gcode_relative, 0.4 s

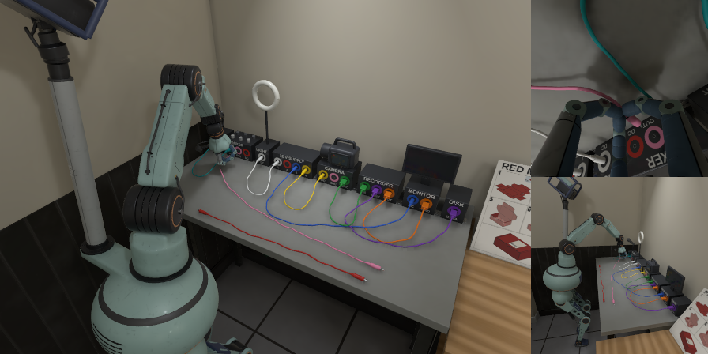R 545 248 32, 21 0 -98, 92 35 20, 0, tips 0 -3 130, 9 7 131, -8 4 130. Base. Camera -443 -614 786, 70 46 -54, 53 -85 -4

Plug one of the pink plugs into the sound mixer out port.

G91 G1 X2.6 Y0.1 Z-0.6 A0.0 B0.0 C-0.3 S10.8
